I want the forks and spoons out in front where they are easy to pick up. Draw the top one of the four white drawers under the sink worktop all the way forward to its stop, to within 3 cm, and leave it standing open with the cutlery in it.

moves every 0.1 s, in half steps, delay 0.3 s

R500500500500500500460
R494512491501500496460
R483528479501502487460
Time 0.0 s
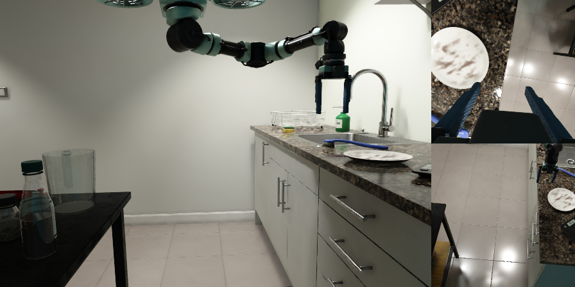C508 R591513494500600500400500490080e538457547

R474546467501502477471
R468562456502502471500
R466570450503502469500
R468572448503502467500
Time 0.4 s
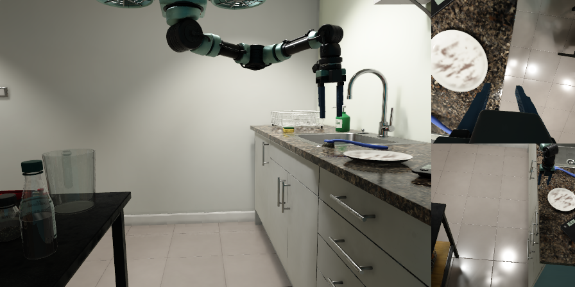C508 R587520488513599501401513492030e536462549

R472572447501504467500e493540487
R476574448501504467500
R478574450503502467500
R482574449502502465500
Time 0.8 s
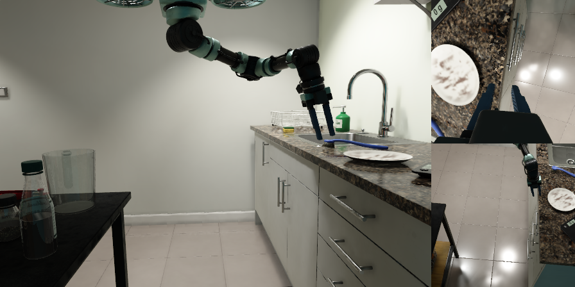C508 R581534478534594502406534494030e534471548

R486576448500504465500
R489576449501504467500
R493566459502504471500
R497550468503502477500
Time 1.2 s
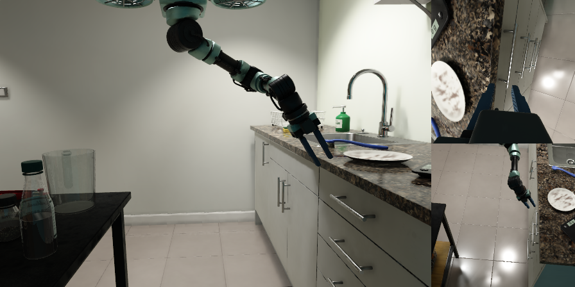C508 R576551467557582502418557496030e533483539

R500530480501502485500
hold
R500500500
hold
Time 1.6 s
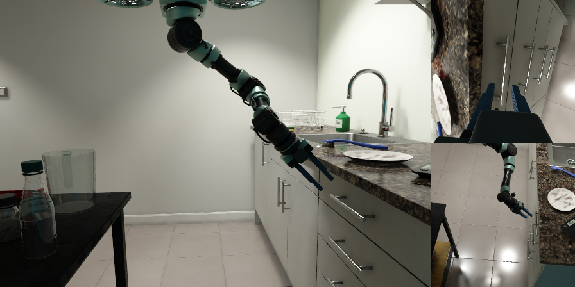C508 R575563459570571502429570498030e531492529

hold
R509508502
R523522503500498500500
R533534503
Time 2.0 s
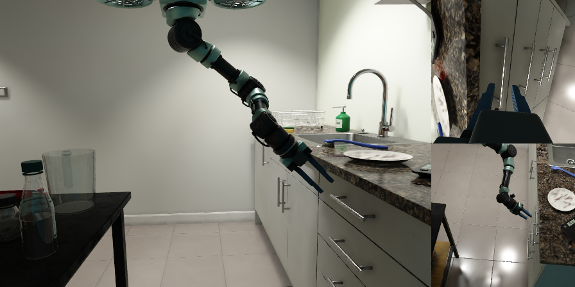C508 R575563459571571502429571498030e531492529

R539542501
R544546502
R544546502
R539540501
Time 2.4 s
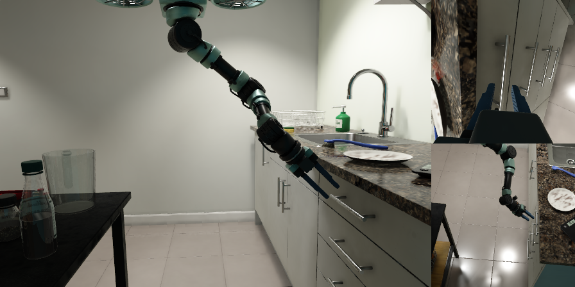C508 R582570460571571502429571498030e530493527

R531532503
R523524501
R516516500
R508508500
